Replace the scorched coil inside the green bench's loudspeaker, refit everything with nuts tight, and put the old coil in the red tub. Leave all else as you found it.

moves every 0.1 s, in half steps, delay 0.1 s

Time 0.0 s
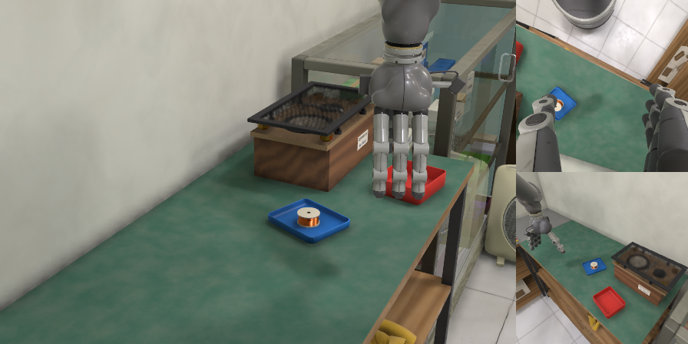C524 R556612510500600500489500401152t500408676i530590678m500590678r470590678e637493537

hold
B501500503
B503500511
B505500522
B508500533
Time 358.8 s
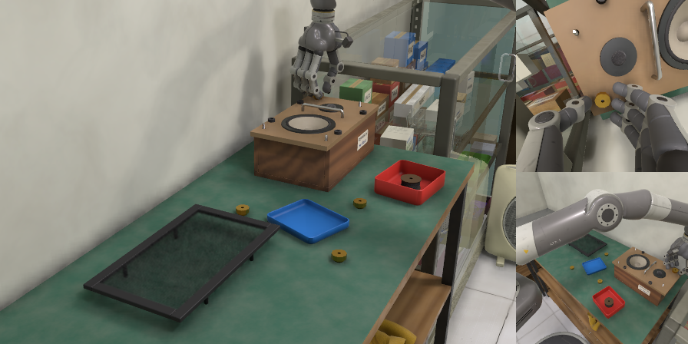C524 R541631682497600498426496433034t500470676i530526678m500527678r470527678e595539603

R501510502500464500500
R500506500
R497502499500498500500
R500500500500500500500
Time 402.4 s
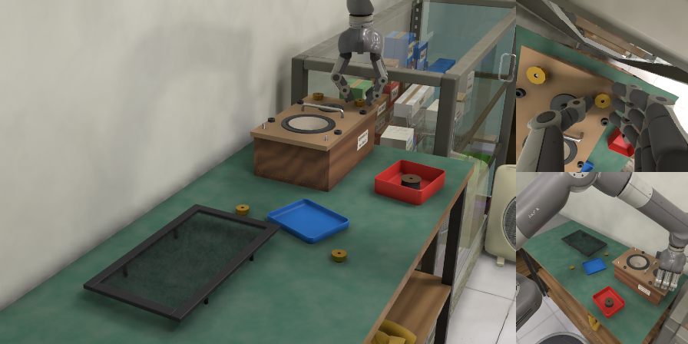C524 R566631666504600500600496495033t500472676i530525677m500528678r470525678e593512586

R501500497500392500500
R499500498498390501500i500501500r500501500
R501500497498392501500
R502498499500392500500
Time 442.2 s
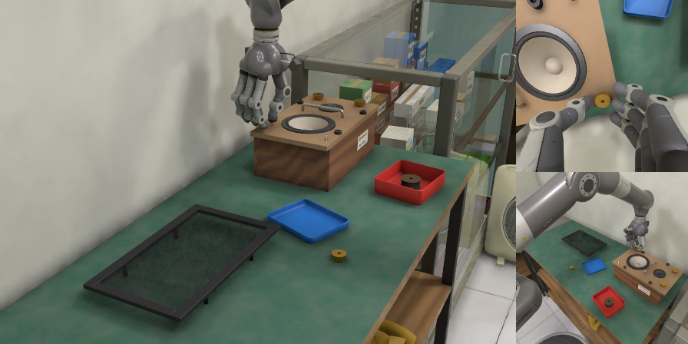C524 R503631628498600498432497427033t500471676i530527678m500527678r470527678e582522582

R499506503500428500500
R500514500500454500500
R500512500500478500500
hold
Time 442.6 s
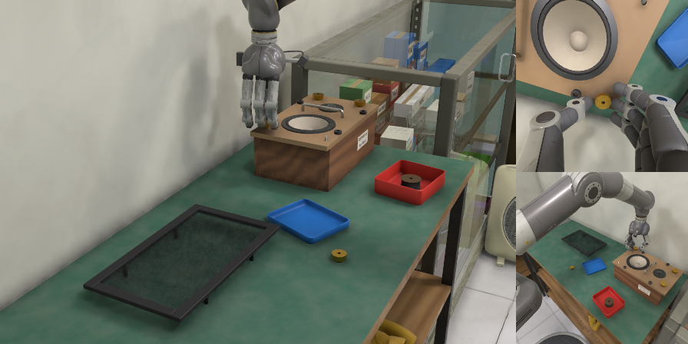C524 R503633628499600497481497402033t500471676i530527678m500527678r470527678e583525585

hold
Rt500505500i500496500m500496500r500496500
Ri500495500m500495500r500495500
Rt500505500i500495500m500499500
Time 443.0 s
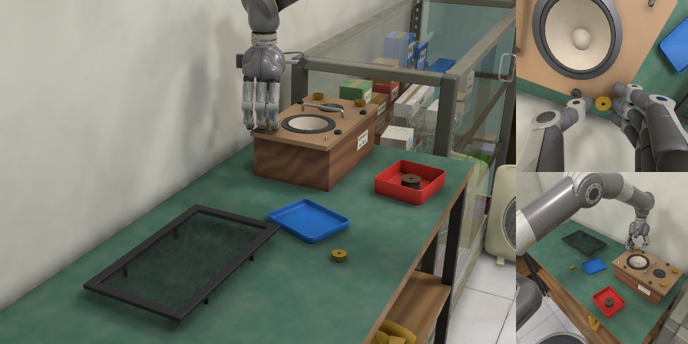C524 R503633628499600497484497401031t500473676i530525678m500527678r470525678e583525586

Rt500505500i500495500m500501500r500495500
R500500500t500501500i500495500r500495500
Rt500502499i500499500m500497499r500500499
Rt500505498i500499499m500494498r500499499
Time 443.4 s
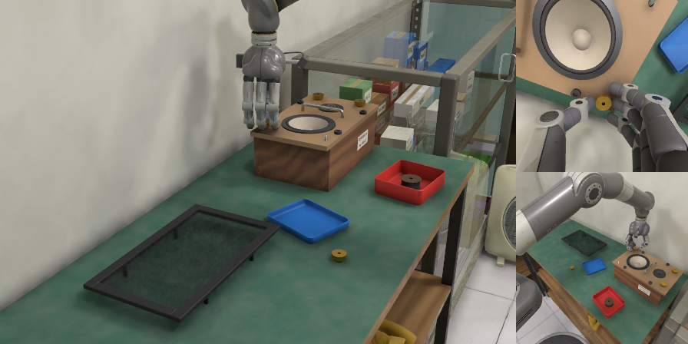C524 R503633628499600497484497401028t500476676i530519678m500527679r470519678e583525586

Rt500510496i500498498m500492498r500498499
R500500500500506500500t500511496i500497498
R502500499500542500500i500497499m500492498r500497499
R501498497500582500500t500509497
R501498497500598500500m500491498
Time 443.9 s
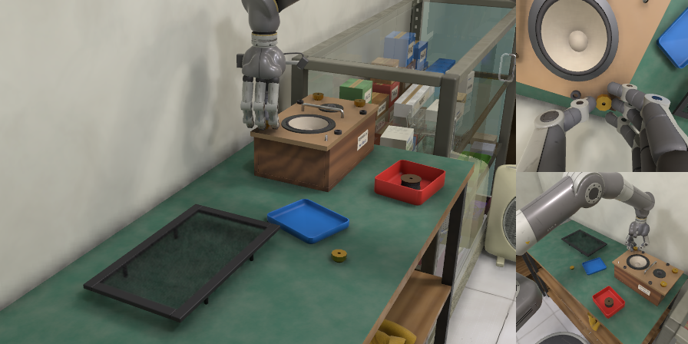C524 R503633628499600497470497405025t500478675i530517676m500526678r470518677e583525585

R501498497500600500500
R501498497500602500500
R499500498500602500500
R499498498500602500500
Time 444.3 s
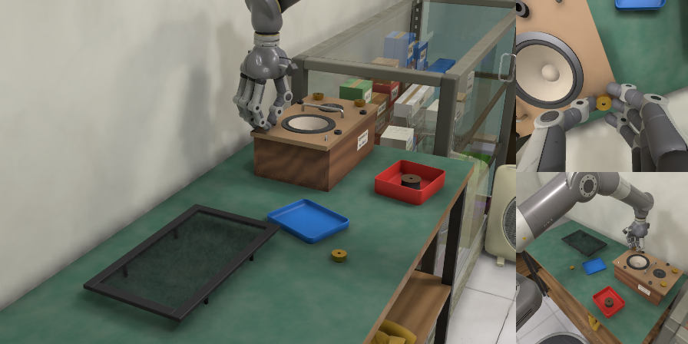C524 R503633627497600498413497451025t500478675i530516676m500526678r470517676e581522581

R499498498500600500500
R499500498502602499500
R497498499502606499500
R497498499500606500500
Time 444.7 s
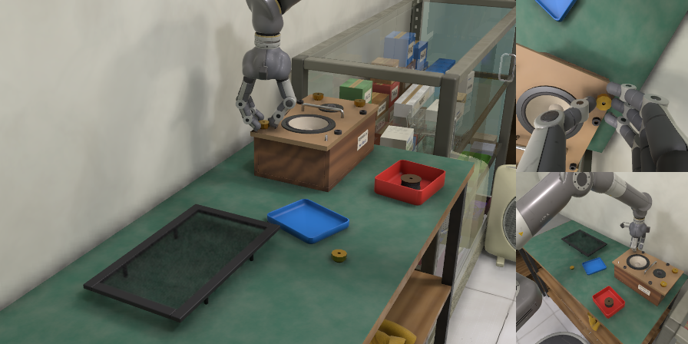C524 R504633627497600501404497526025t500478675i530516676m500526678r470517676e577520575

R497500499500606500500
R497500499500606500500t500509497
R496500500500606500500r500499500
R496500502502606499500
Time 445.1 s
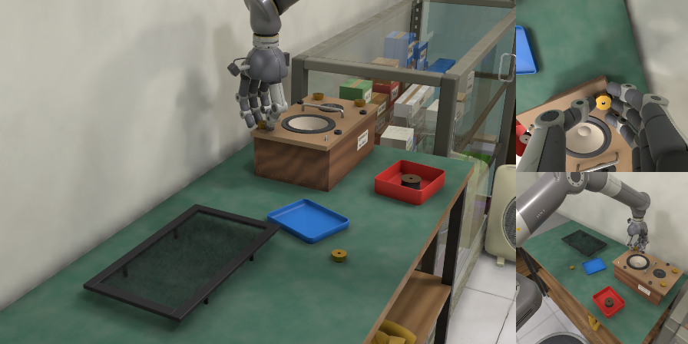C524 R503633627498600502453497588024t500478675i530516676m500525678r470517676e573521568

R496500502502606499500t500509497i500499500
R497500504500606500500
R499500503500606500500m500492498
R500500504502606499500
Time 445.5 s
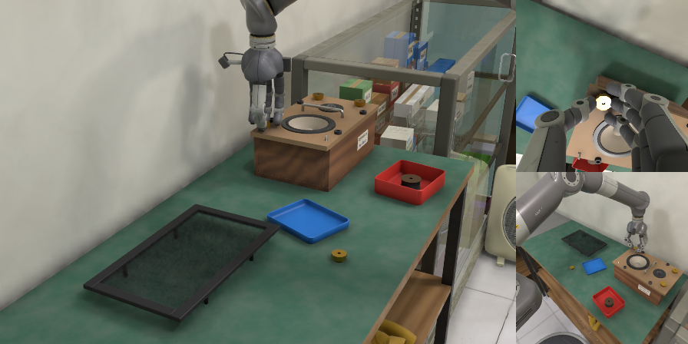C524 R503633626501600503531497595023t500478675i530515676m500525678r470516676e568525563

R500500504502606499500
R500500504500608500500
R503500505500608500500m500491497
R503500505500606500500
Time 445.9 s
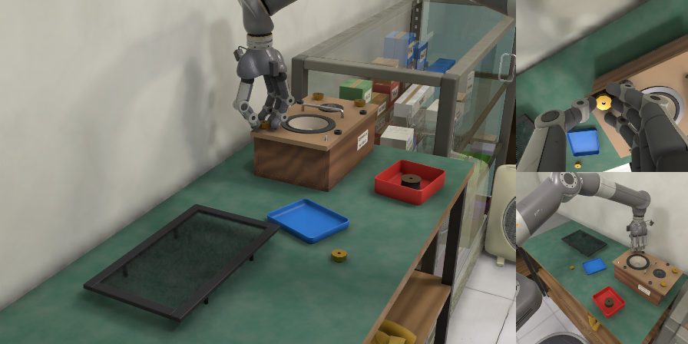C524 R502633627503600501591497542023t500479675i530515676m500525678r470516676e564530559

R504500503500606500500
R504500503500606500500
R504500503499606498500
R505500502499578498500
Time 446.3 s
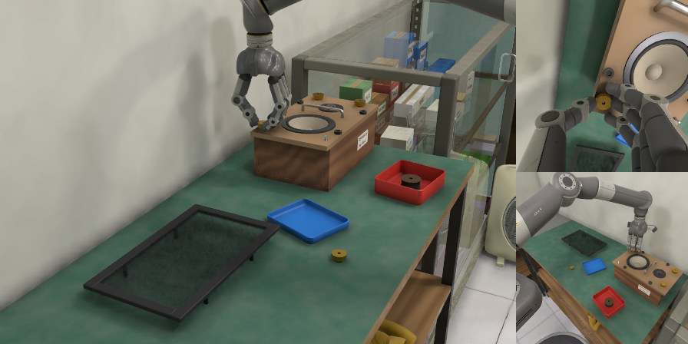C524 R502633627502600499593497464023t500479675i530515676m500525678r470516676e562535557

R504500500500536500500
hold
hold
R503498501499498498500t500506498m500494498
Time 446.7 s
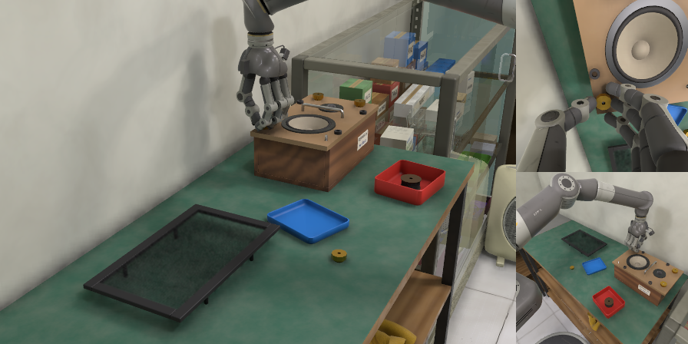C524 R502633628502600498574497433023t500479675i530515676m500525678r470516676e561537555

R504496500499496498500t500502500m500498500
R504492500500484500500t500499500i500501500m500501500r500501500
R504488498500464500500t500498500i500503500m500502500r500503500
R502490499500432500500t500497499i500504500m500504499r500504500
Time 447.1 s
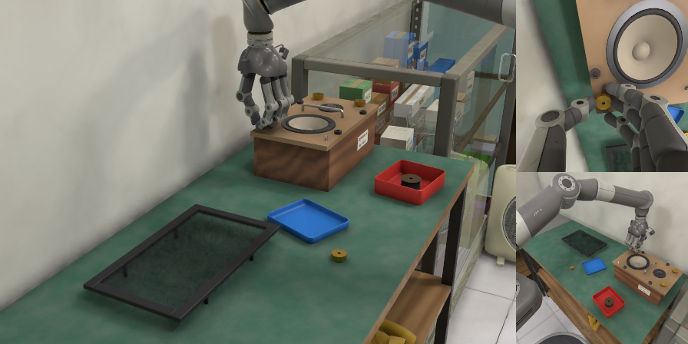C524 R502633628502600498577497437025t500477676i530515676m500526679r470516676e561536556

R499498498500406500500t500495499i500506500m500505499r500506500
R499500498500394500500t500495500i500508501m500502500r500507501
R501500497500390500500i500507501m500498500r500506501
R501500497500390500500i500505502r500505502
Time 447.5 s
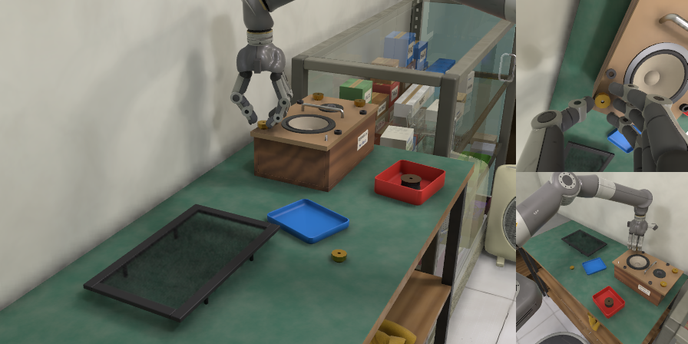C524 R502632627503600500600497496033t500474675i530521676m500530678r470522676e563532558

R501500497500392500500i500503501r500503501
R501500497500392500500t500499500i500502501
R502498499500392500500
R502498499500390500500r500501500
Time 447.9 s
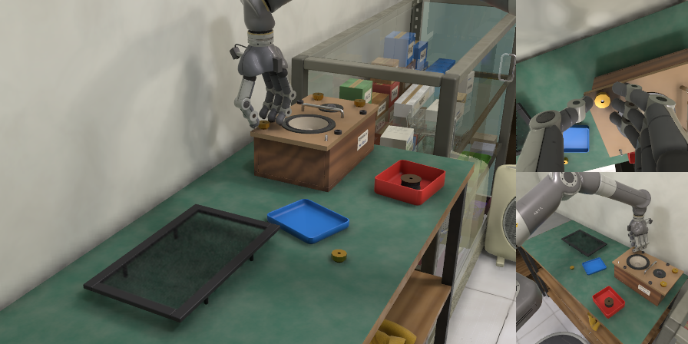C524 R502632627502600502570497571032t500472675i530526678m500527678r470526678e566527560

R503500501500390500500
R504500498500392500500
R502500499500392500500
R503498501500392500500
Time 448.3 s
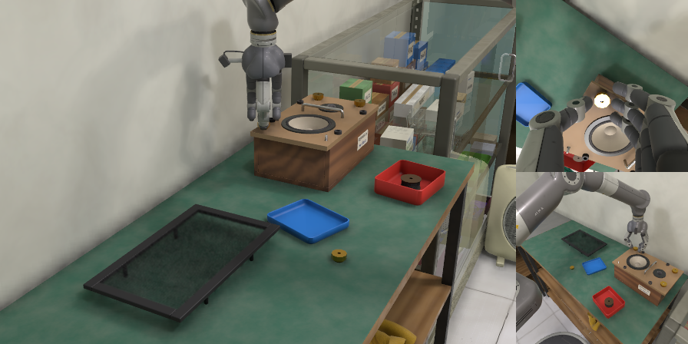C524 R503632627500600503494497600032t500471675i530526678m500527678r470527678e571522565

R503500501500392500500
R501500502500394500500
R501500502499396498500
R501498502499396498500
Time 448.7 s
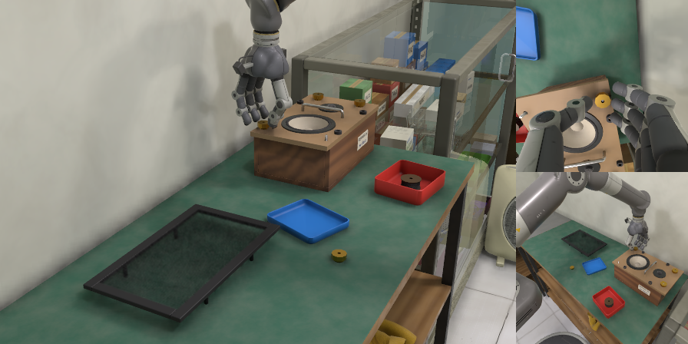C524 R503632627497600502423496563032t500471675i530526678m500527678r470527678e576519571

R501500502500396500500
R501500502498396501500
R501500502500396500500
R499500503500398500500
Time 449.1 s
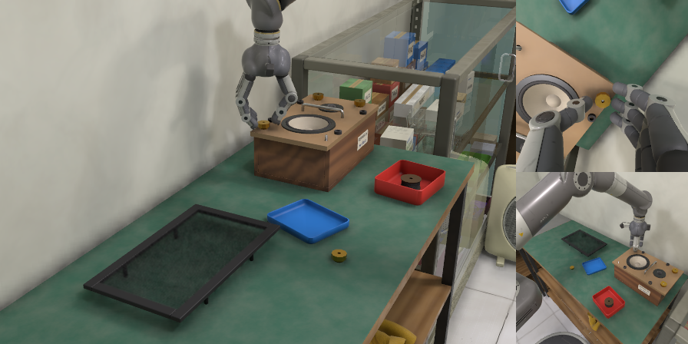C524 R503632627497600500401497489032t500471675i530526678m500527678r470527678e580520578

R498500501500400500500
R499500503500402500500
R499500503500402500500
R500504500500410500500
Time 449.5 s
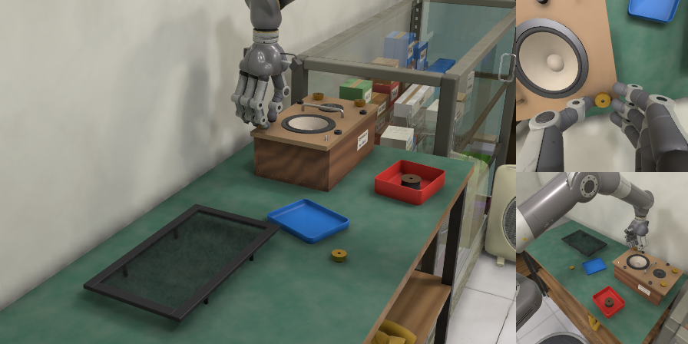C524 R503631628498600498437497423032t500471675i530526678m500527678r470527678e582522583

R499510498500436500500
R500514500499462498500
R498508501500484500500
hold
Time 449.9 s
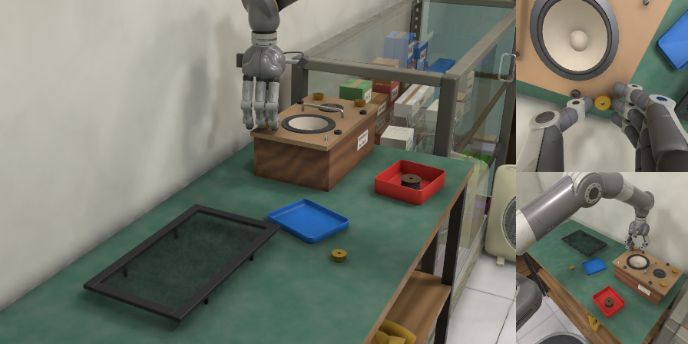C524 R503633628500600497482497402032t500471675i530526678m500527678r470527678e583526586

R502498499
hold
hold
Rt500504500i500495500m500496500r500495500
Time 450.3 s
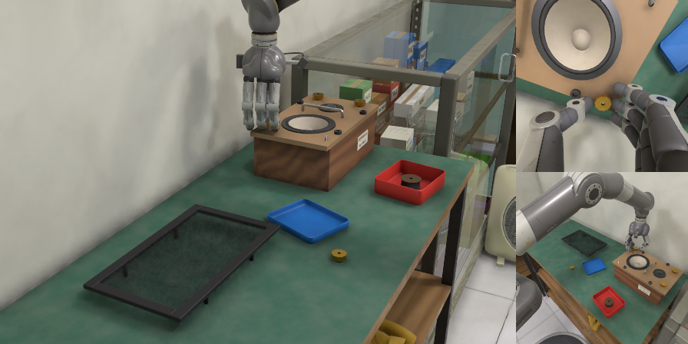C524 R503634628499600497484497401032t500471675i530526678m500527678r470527678e583525586

hold
Ri500495500m500496500
Rt500504500i500496500m500501500r500495500
Rt500504500i500497500m500501500
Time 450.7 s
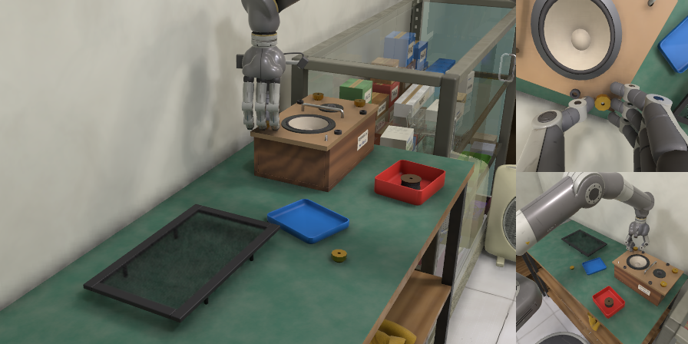C524 R503633628499600497484497401027t500475675i530522678m500525678r470523678e583525586

Rt500501500i500499500m500498500r500499500
Rt500509497i500496498m500493498r500497498
Rt500516493i500492497m500488497r500493497
R500500500500516500500t500519492i500490496m500487496r500492497
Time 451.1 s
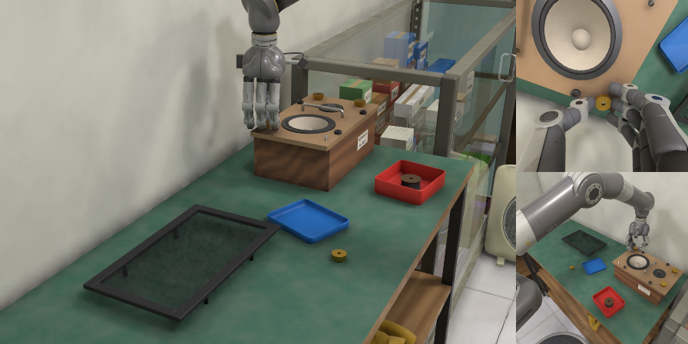C524 R503633628499600497484497401024t500478675i530518677m500525678r470519677e583525586

R499500498500556500500t500519492i500491497m500486496r500492498
R500498496500588500500t500517493m500484496
R500498496500600500500m500483495
R500500496500604500500t500515494i500499500m500483495
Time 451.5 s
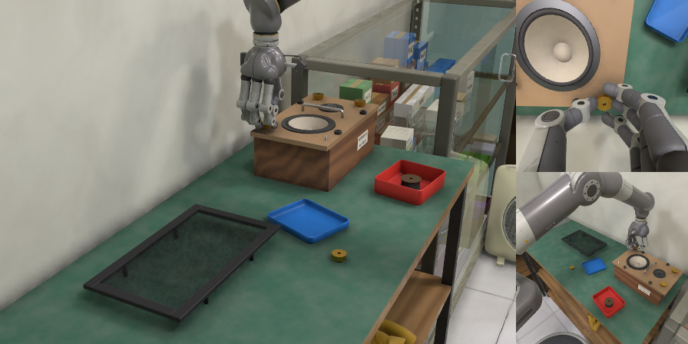C524 R503634628498600497441497419022t500481674i530509674m500526679r470510674e582524584

R498498496500604500500t500514495i500500501m500484496
R498498496500602500500t500512496i500501501r500501501
R496500497500604500500t500511496i500502501m500486496r500502501
R496500497500604500500t500510496i500503501m500488496r500503501
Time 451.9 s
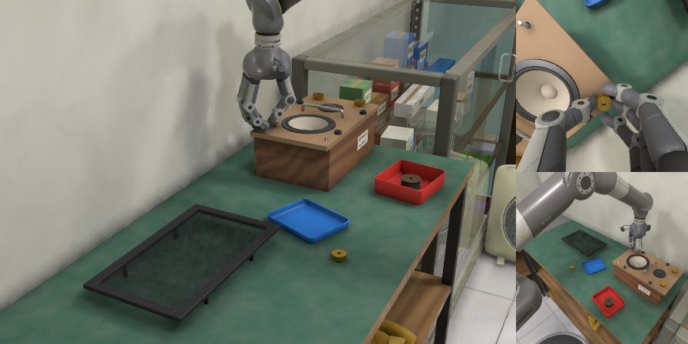C524 R504634627497600499401496485022t500480675i530509675m500525679r470510675e580521579

R497500499502602499500t500508497i500503501m500489497r500503501
R497500499502602499500t500507497i500503501m500490497r500503501
R497500499500604500500t500507498
R498500501500604500500t500508497m500489497
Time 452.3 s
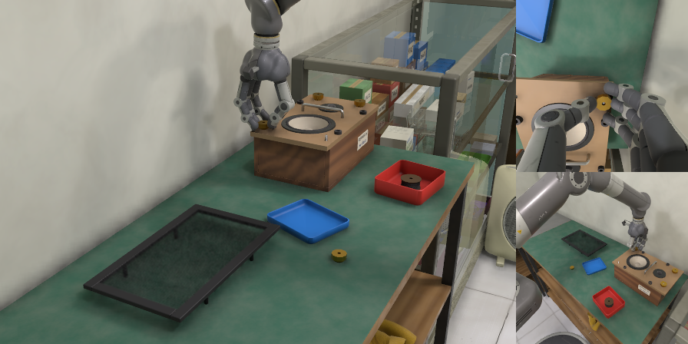C524 R503634626497600502419497559023t500479675i530512676m500525679r470513676e576520573

R498500501500602500500t500509497
R498500501502602499500
R499500503502602499500
R499500503500602500500
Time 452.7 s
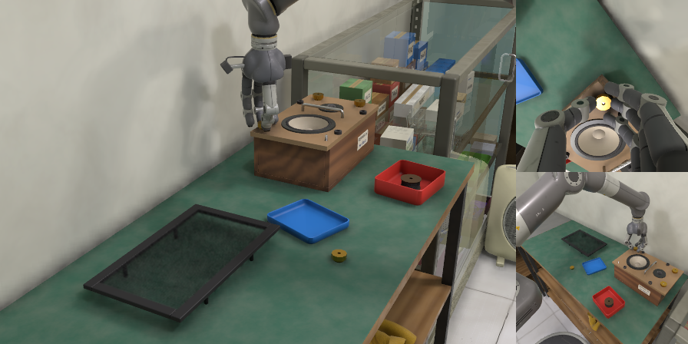C524 R503634626500600503484497599023t500479675i530512676m500525679r470514676e571522566

R499500503500602500500
R499500503500602500500
R502500504502602499500
R502500504502602499500
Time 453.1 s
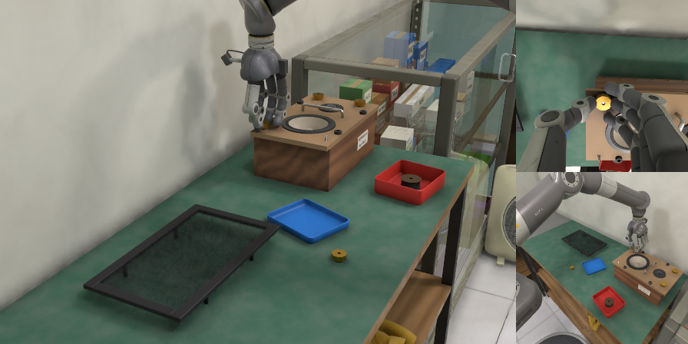C524 R502634627502600502558497581023t500479675i530513676m500525679r470514676e567526562

R502500504500604500500
R502500504500604500500
R504500503500602500500
R504500503500586500500
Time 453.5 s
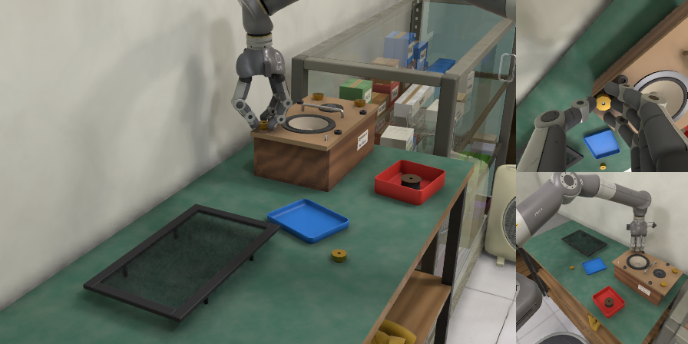C524 R502634627503600501599497516023t500479675i530513676m500525679r470514676e564531559

R503500501500546500500
hold
hold
R503500501499536498500
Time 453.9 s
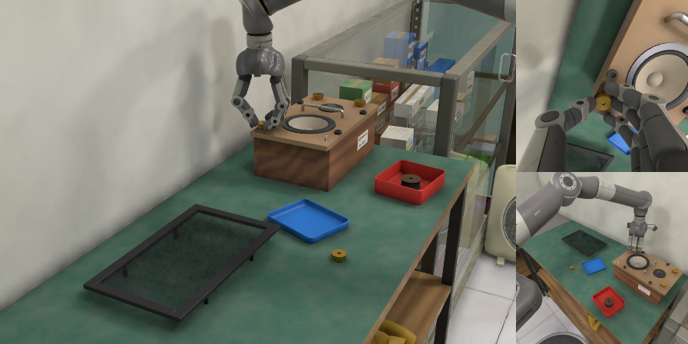C524 R502634627503600500599497487023t500478675i530513676m500525679r470514676e563534557

R503500501499564498500
R503500501500548500500
R504500500
hold
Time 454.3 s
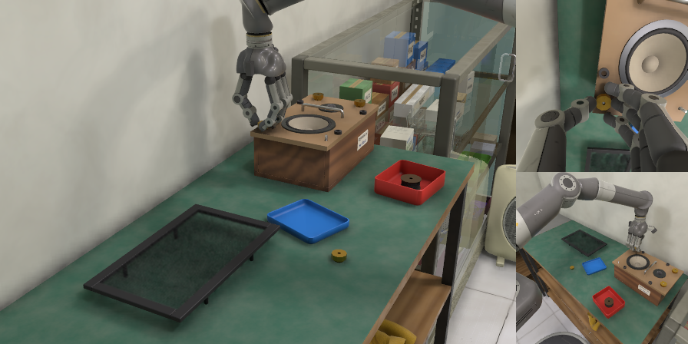C524 R502633628503600499590497457024t500478675i530513676m500526679r470514676e562536557

hold
R504500500500536500500e492512493
R504500500500564500500
R504502500500548500500
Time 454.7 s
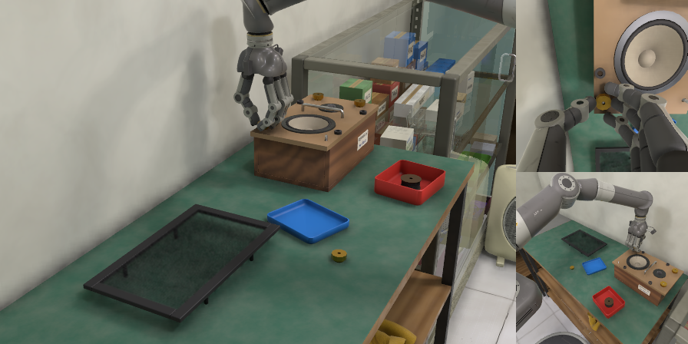C524 R502633628502600498581497442024t500478675i530513676m500526679r470514676e561536556

R502502499m500488496
hold
Rt500509497
Rt500507498m500492498
Rt500502499m500497499
Rt500499500i500501500m500501500r500501500
Rt500498500i500502500m500502500r500502500
Rt500497500i500504500m500503500r500504500
